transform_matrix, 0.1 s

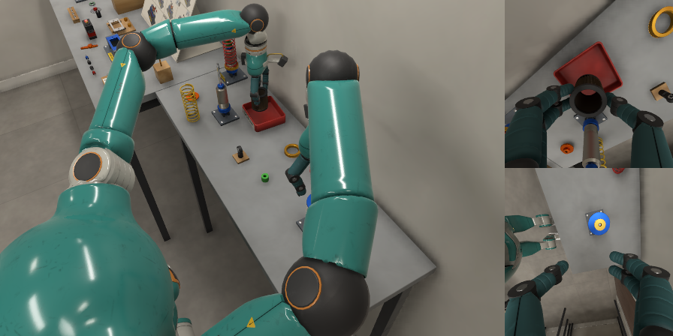R 484 11 246, -1 0 -100, 100 -4 -1, 60, tips 0 -39 145, 12 38 146, -12 38 147. L 535 494 89, 0 0 -100, -53 -85 0, 41, tips 0 30 145, 12 -29 147, -12 -28 147. Base. Camera 240 -401 826, 18 64 -75, 94 -34 -7
right matrix: 0.038 0.999 -0.006 0.484 0.999 -0.038 -0.004 0.011 -0.004 -0.006 -1.000 0.246; gripper: 0.060; thumb: 0.000 -0.039 0.145; index: 0.012 0.038 0.146; middle: -0.012 0.038 0.147
left matrix: 0.845 -0.534 -0.002 0.535 -0.534 -0.845 0.004 0.494 -0.004 -0.002 -1.000 0.089; gripper: 0.041; thumb: 0.000 0.030 0.145; index: 0.012 -0.029 0.147; middle: -0.012 -0.028 0.147
base: 0.000 0.000 0.000

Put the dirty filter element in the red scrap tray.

right index: 0.012 0.038 0.147
left matrix: 0.846 -0.534 -0.002 0.534 -0.534 -0.846 0.004 0.493 -0.004 -0.003 -1.000 0.083; gripper: 0.026; thumb: 0.000 0.016 0.141; index: 0.012 -0.019 0.145; middle: -0.012 -0.017 0.144
